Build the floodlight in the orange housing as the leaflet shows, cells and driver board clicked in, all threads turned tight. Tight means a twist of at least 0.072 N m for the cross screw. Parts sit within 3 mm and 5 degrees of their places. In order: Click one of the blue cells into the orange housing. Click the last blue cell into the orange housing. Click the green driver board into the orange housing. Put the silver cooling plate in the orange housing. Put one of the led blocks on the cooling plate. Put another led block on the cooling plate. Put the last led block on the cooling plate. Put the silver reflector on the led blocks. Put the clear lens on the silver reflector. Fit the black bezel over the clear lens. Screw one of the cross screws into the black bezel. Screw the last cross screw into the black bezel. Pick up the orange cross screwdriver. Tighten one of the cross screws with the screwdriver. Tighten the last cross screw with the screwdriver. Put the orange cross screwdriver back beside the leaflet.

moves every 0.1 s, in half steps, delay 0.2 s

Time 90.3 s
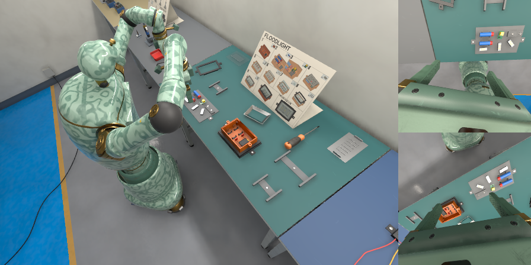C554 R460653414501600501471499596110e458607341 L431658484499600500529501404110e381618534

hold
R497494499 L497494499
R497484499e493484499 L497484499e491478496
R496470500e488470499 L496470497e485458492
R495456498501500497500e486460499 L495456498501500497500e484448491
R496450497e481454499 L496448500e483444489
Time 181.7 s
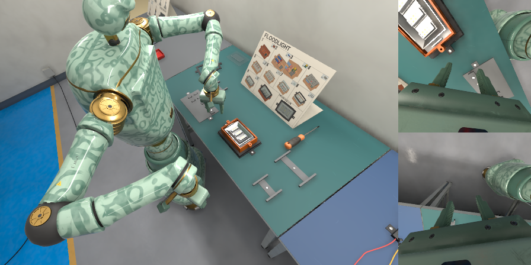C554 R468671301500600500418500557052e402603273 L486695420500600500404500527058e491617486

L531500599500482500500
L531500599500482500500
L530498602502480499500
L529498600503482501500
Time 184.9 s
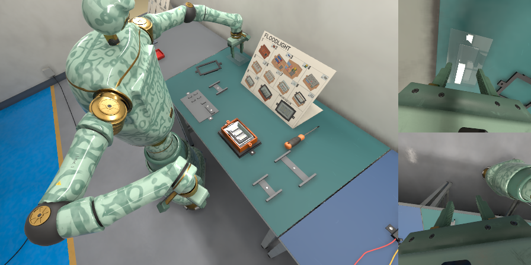C554 R468671301500600500418500558052e402603273 L525711547500600500415500447058e461624533

L498516501
hold
L500500500
L500500500500500500460
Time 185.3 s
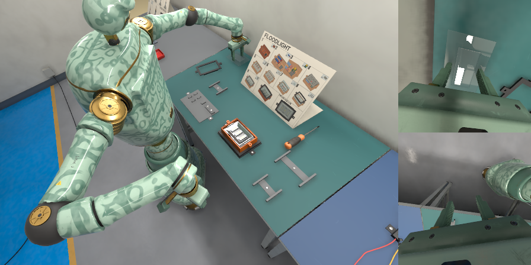C554 R468671301500600500418500557052e402603273 L525716547500600500415500447058e463627530

L500500500500500500460
L499498498500500500460
L499498498500500500490
L498498501500500500490
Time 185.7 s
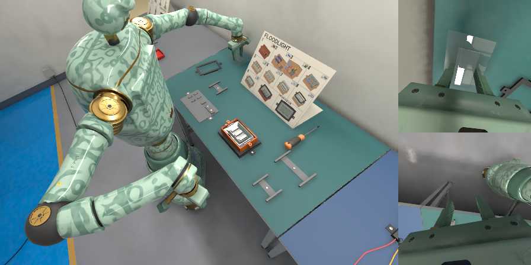C554 R468671301500600500418500557052e402603273 L525716547500600500415500447045e463627530

L498500501500500500490
L500500500
hold
hold
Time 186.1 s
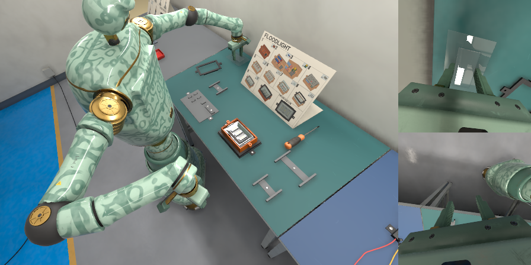C554 R468671301500600500418500557052e402603273 L525716547500600500415500447045e463627530

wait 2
L498472501e493476513
L497442499
L491416496
L480406488
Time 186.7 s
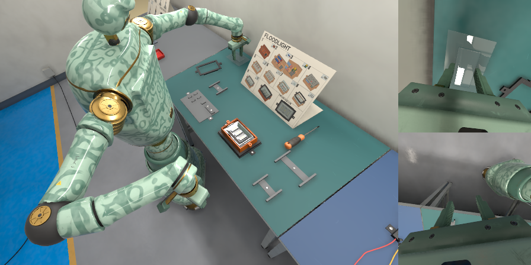C554 R468671301500600500418500557052e402603273 L525715547500600500415500447045e462625531

L455422474
L429448456
L420474441
L425492429
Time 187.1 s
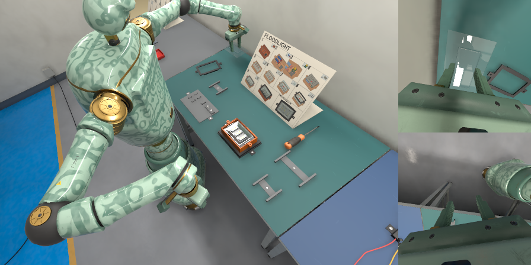C554 R468671301500600500418500558052e402603273 L522698545501600501415501447045e452615540

L446500413
L471500400
L490500392e527498490
L502498390e547494482
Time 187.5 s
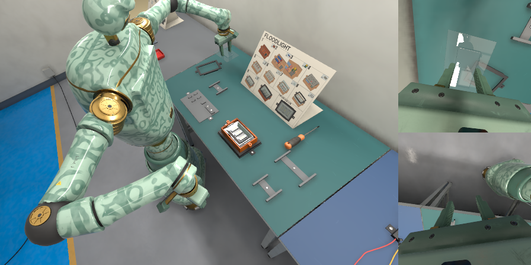C554 R468671301500600500418500558052e402603273 L505693529501600501415501447045e440613546

L507498390
L508498392
L507500390
L507498390
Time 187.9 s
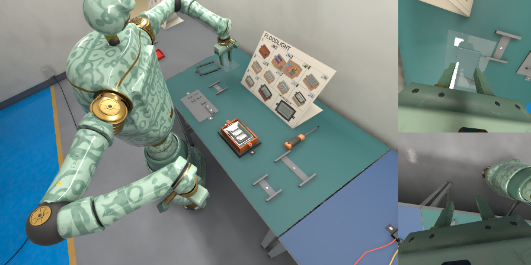C554 R468671301500600500418500557052e402603273 L505693508500600500415501447045e448612542

L508498392
L507498394
L508498392
L508498392e565496431
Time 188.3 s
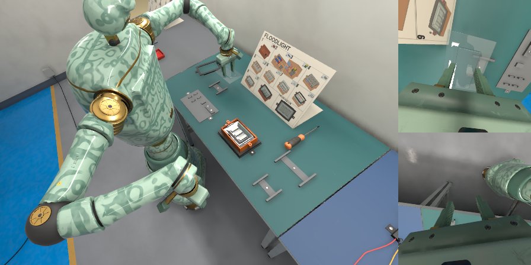C554 R468671301500600500418500557052e402603273 L506693484500600500415501447045e463613533

L508498392498502501500e563494423
L508498392
L506498392
L506498392
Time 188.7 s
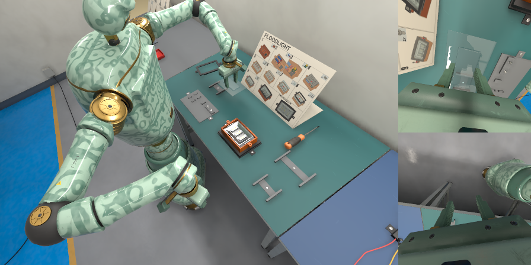C554 R468671301500600500418500557052e402603273 L508693457500600500415500447045e478613517

L506498392
L507498394
L507496394
L508498392
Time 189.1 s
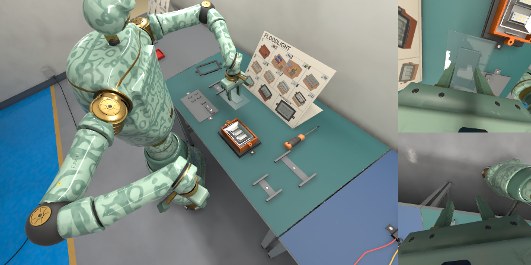C554 R468671301500600500418500557052e402603273 L510693434500600500415500447045e488613498

L508498392
L507498394
L507504399
L507514408
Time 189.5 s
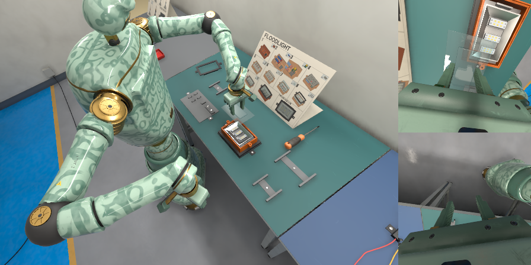C554 R468671301500600500418500557052e402603273 L512693410499600500415500447045e492615475

L505528438
L503538471
L502528495
hold
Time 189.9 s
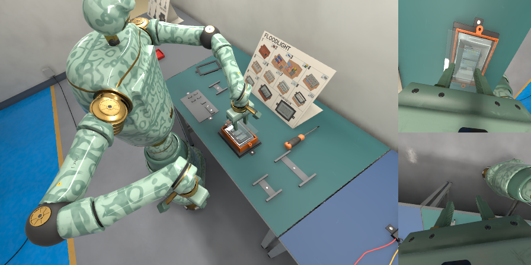C554 R468671301500600500418500557052e402603273 L513697390500600501415500447045e490620455

L501498502
L500498500
hold
L496500500
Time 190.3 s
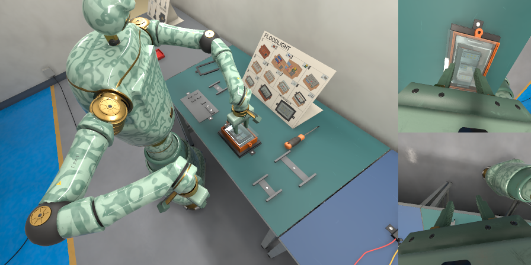C554 R468671301500600500418500557052e402603273 L513700390500600500415500447045e489623454

L490500499
L489500497
L490500499
L490504499
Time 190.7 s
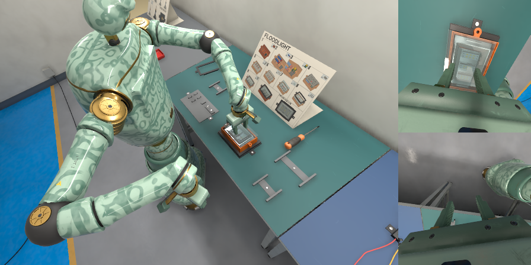C554 R468671301500600500418500557052e402603273 L513700389500600500415500447045e489623454

L496506500
L497508499
L500508500
L498508501
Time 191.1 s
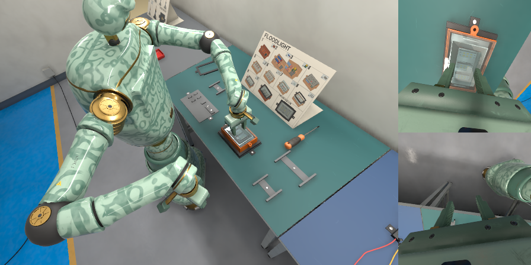C554 R468671301500600500418500557052e402603273 L511701389500600500415500447045e489623454

L498504501
L500498500
L500498500
hold
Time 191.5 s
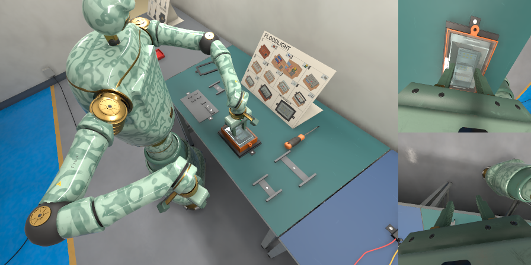C554 R468671301500600500418500557052e402603273 L511703389501600500415500447045e489624454

hold
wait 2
L496500502
hold
hold
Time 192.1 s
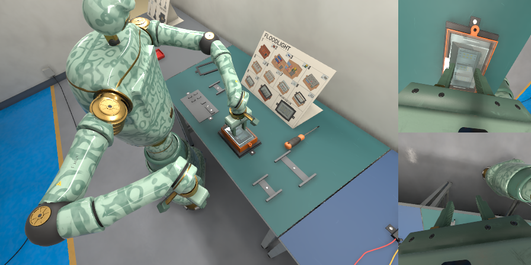C554 R468671301500600500418500557052e402603273 L511703389500600500415500447045e489624454

hold
L501498497
L502498499
hold
